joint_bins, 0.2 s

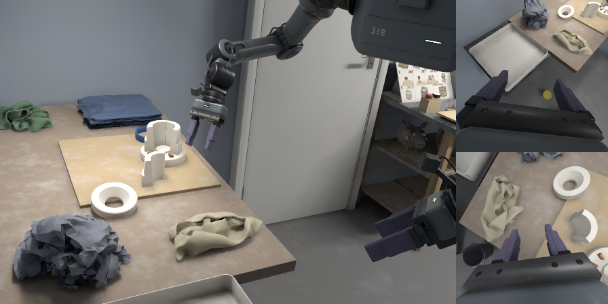R joints -45 32 37 121 -56 -28 -128, 295 -453 182, 52 9 -85, 15 -99 -1, 52. L joints 73 48 -89 84 -40 21 -137, 592 154 298, 19 -71 -67, -98 -13 -14, 94. Torso joints 676. Base. Camera 1292 282 735, -77 -49 -42, -57 82 9

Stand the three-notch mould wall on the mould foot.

133 122 125 130 135 108 144 141 128 128 128 128 128 128 128 255 128 128 128 128
